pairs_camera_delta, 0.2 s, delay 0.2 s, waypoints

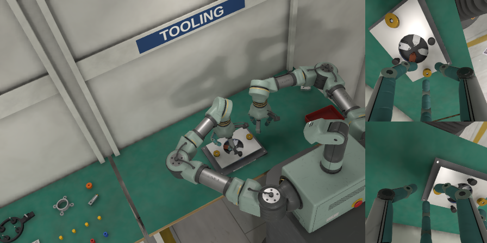R 349 18 1766, 16 63 76, -96 28 -3, 42, tips 0 -30 146, 25 15 147, -25 15 147. L 192 96 1734, 16 63 76, 45 64 -62, 42, tips 0 29 146, 25 -15 147, -25 -14 147. Base. Camera 1535, -16 -63 -76

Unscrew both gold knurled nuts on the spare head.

R: position x=+1 y=+0 z=+0 rotation rx=-0.1 ry=-0.3 rz=-0.5 grip=+1 thumb thumb_x=+0 thumb_y=+0 thumb_z=+0 index index_x=+0 index_y=+0 index_z=+0 middle middle_x=+0 middle_y=+0 middle_z=+0 | L: position x=+1 y=+0 z=+0 rotation rx=+0.0 ry=-0.1 rz=+0.1 grip=-1 thumb thumb_x=+0 thumb_y=+0 thumb_z=+0 index index_x=+0 index_y=+0 index_z=+0 middle middle_x=+0 middle_y=+0 middle_z=+0 | base forward=+16 left=+53 turn_left=+0.2
